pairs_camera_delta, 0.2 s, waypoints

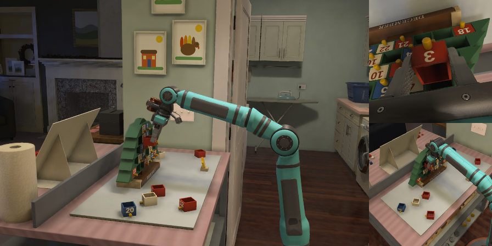R -143 74 1711, -35 91 24, -20 18 -96, 50. Base. Camera 638, 2 -98 -19

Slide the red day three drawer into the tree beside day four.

position x=-3 y=+0 z=+0 rotation rx=+0.2 ry=+0.3 rz=+0.0 grip=-6
